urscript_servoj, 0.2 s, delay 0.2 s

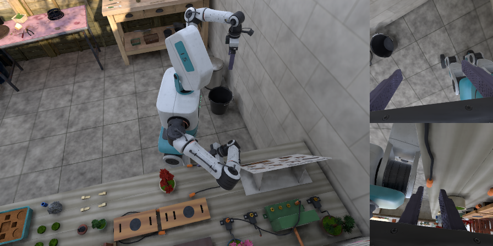R joints 88 38 -126 115 117 -83 54, 159 -217 65, -75 -17 -64, 21 -98 1, 34. L joints 1 130 33 109 -41 101 -144, 309 314 441, 0 0 -100, 0 -100 0, 128. Torso joints 396. Base. Camera 202 -734 1273, -12 55 -83, 99 12 -6
servoj([1.5281, 0.6643, -2.1969, 2.0025, 2.0422, -1.4414, 0.9411]) # right
rq_move(188) # right
servoj([0.0092, 2.2602, 0.5702, 1.8983, -0.7183, 1.7692, -2.5172]) # left
rq_move(0) # left
set_torso([0.396])
set_base([0.000, 0.000, 0.0000])

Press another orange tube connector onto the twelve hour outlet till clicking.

servoj([1.5193, 0.6613, -2.1950, 2.0035, 2.0400, -1.4292, 0.9468]) # right
